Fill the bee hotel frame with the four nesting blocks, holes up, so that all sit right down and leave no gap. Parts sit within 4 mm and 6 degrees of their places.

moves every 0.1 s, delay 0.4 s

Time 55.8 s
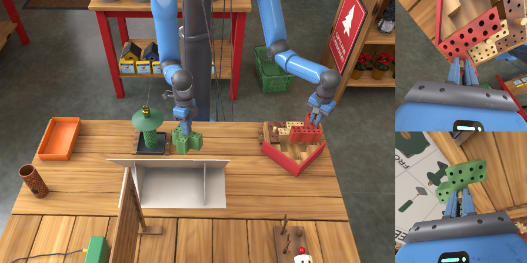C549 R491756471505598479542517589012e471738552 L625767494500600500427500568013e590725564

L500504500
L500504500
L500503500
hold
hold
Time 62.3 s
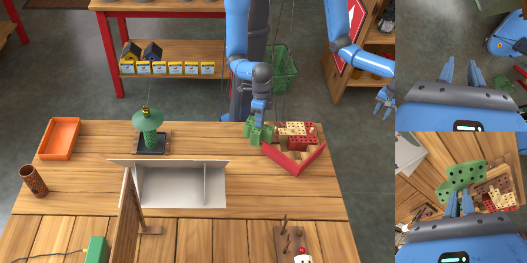C549 R564756482505598479543517589012e546738562 L703775512500600500430500571034e664728580

R510498498500496500500
R524497496500491501500
R539496493501486502500
R549496490501482502500
R555497489502483501500
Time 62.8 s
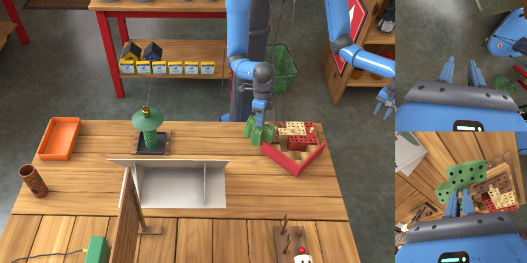C549 R564756481505598479543517589012e546738562 L703775512500600500430500571034e664728580

R556499491503487501500
R551501493505490502500
R543505495506493503500
R530512498508495504500
R517518500509497505500
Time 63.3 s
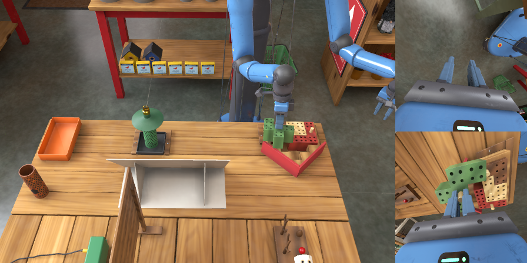C549 R589755477507598483516515598012e556734549 L704775512500600500430500571034e664728580

R506516500507499503500
R501512501503500501500
R499506501501500501500
R499502501
hold
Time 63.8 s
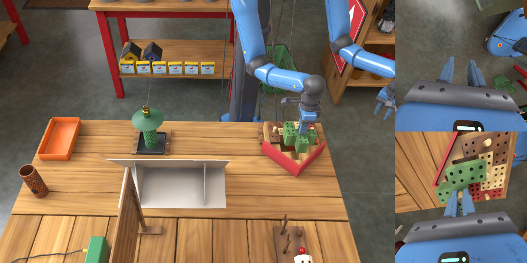C549 R606760475501600497505503600012e565728541 L704775512500600500430500571034e664728580

hold
hold
hold
hold
hold
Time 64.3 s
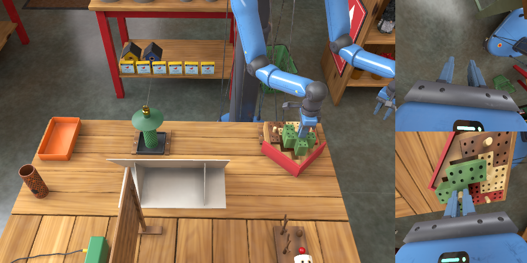C549 R606764475500600500505500600012e566728540 L704775512500600500430500571034e664728580

hold
hold
R500499501
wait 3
R498499501
R496500501
R495501500
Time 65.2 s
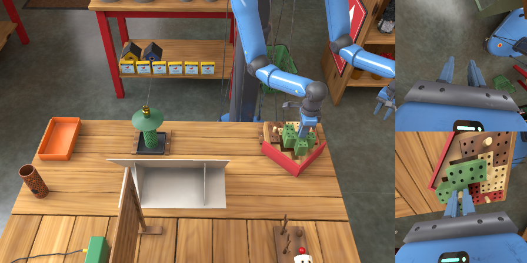C549 R606764475500600500505500600012e566728541 L704775512500600500430500571034e664728580

R495501500
R497502500
R499504500
R500505500
R500504500
R500504501
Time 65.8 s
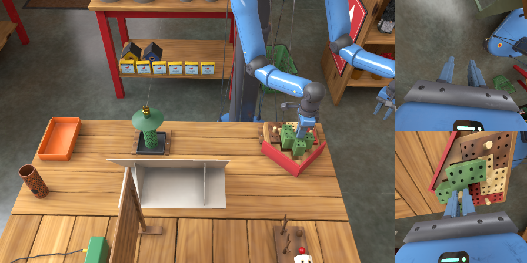C549 R605765476500600500505500600012e565728541 L704775512500600500430500571034e664728580

R500505501
R500505500
R500504500
R499504500
R499504501
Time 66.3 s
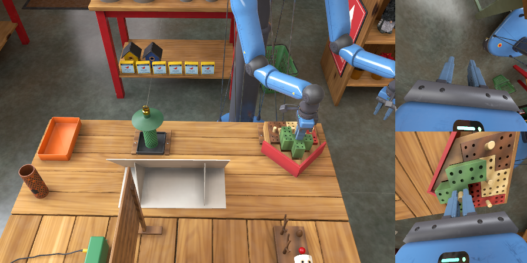C549 R604768475500600500505500600012e564729542 L704775512500600500430500571034e664728580

R500502501
R500500501500500500500
hold
hold
R500508500
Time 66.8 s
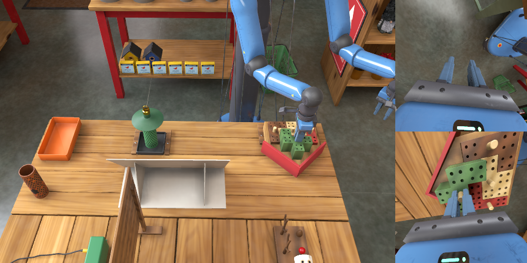C549 R604771475500600500505500600012e564729542 L704775512500600500430500571034e664728580

R500516500
R500519500
R500517500
R499512501
R500506501
R500502500
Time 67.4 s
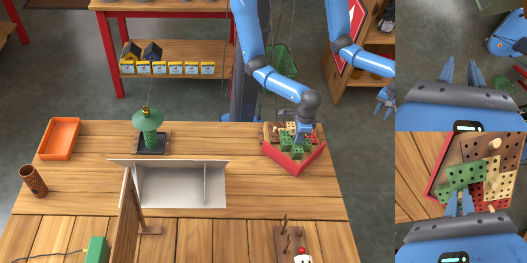C549 R604775476500600500504500600012e563730543 L704775512500600500430500571034e664728580

R500501500500500500511
hold
hold
hold
hold
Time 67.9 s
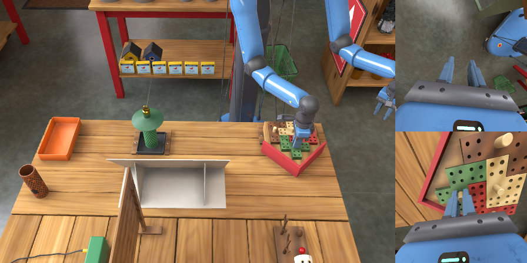C549 R604781475500600500504500600012e563730544 L704775512500600500430500571034e664728580

hold
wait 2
R500487500
R498475500500501500540
R491471501500504500540
R480475502500507500540
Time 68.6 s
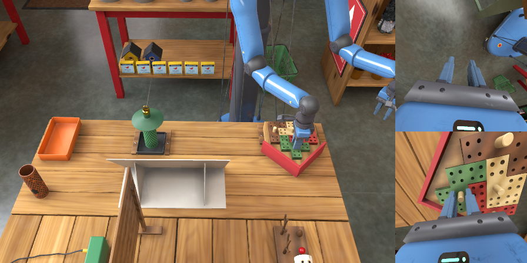C549 R604781475500600500504500600023e563730544 L704775512500600500430500571034e664728580

R465483503500514500540
R451493504500520500529
R441501505501523500500
R437506506501526500500
R436508506500527500500
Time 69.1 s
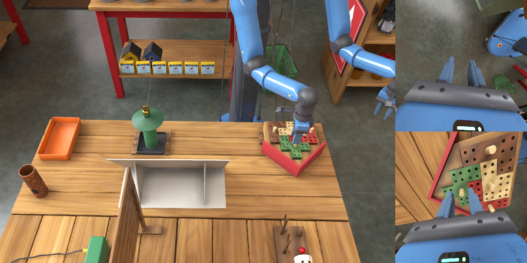C549 R600770476500600499510501599041e561730544 L704775512500600500430500571034e664728580

R436509506500528501500
R438508507500528501500
R442507507500527501500
R450506506500523501500
R459505504500518501500
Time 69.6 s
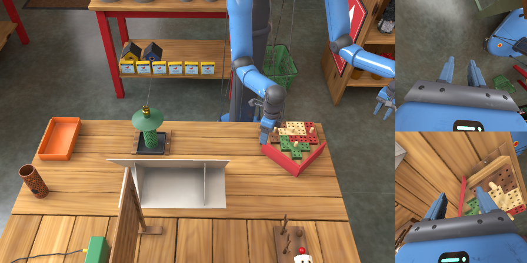C549 R569770478501600500552500585070e549735552 L704775512500600500430500571034e664728580

R471504503500513501500
R481503502500508500500
R491501501500504500500
hold
hold
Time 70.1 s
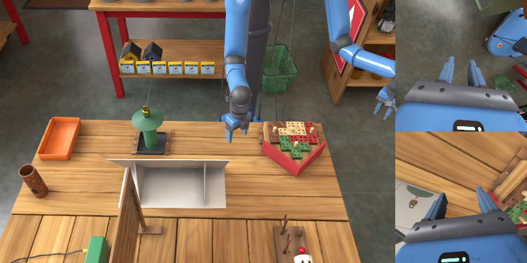C549 R540774481500600499585500553070e541737558 L704775512500600500430500571034e664728580

hold
hold
hold
R500500499
hold
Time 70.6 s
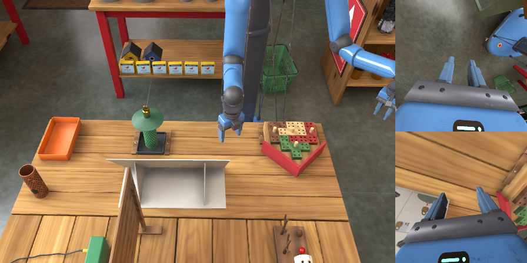C549 R535775481500600500589500546070e540737558 L704775512500600500430500571034e664728580

hold
hold
hold
hold
hold
hold
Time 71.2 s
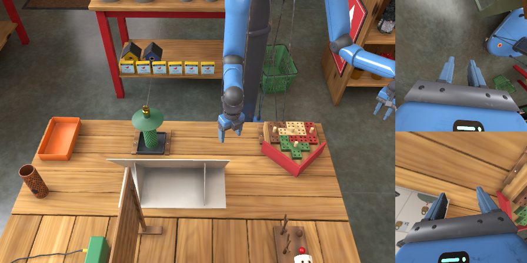C549 R535775481500600500589500547070e540737558 L704775512500600500430500571034e664728580

hold
hold
hold
hold
hold
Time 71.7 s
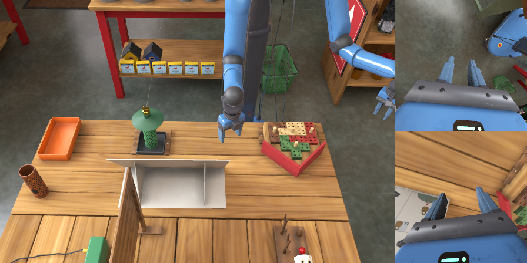C549 R535775481500600500589500547070e540737558 L704775512500600500430500571034e664728580

done
